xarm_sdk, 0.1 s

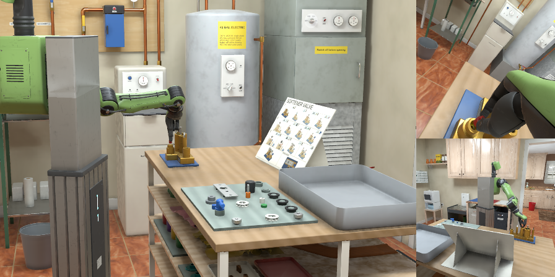R -282 -663 927, 1 -6 -100, 26 -97 6, 0, tips 15 38 125, 16 58 126, 7 45 66, -10 41 59. Base. Camera -787 1859 1401, 13 -97 -18, -99 -14 0
arm.set_servo_cartesian([-281.9, -662.6, 926.9, 176.7, 0.3, 14.8])
arm.set_gripper_position(0)
arm.move_thumb(15.3, 37.8, 125.0)
arm.move_index(15.8, 57.5, 125.8)
arm.move_middle(6.6, 44.5, 66.4)
arm.move_ring(-10.0, 41.3, 59.1)
base.move(0.0, 0.0, 0.0)

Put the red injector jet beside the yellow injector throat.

arm.set_servo_cartesian([-281.0, -662.8, 925.1, 176.7, 0.3, 15.3])
arm.move_thumb(16.2, 46.0, 122.5)
arm.move_index(16.8, 49.9, 123.5)
arm.move_middle(6.6, 44.6, 66.4)
arm.move_ring(-10.0, 41.3, 59.0)
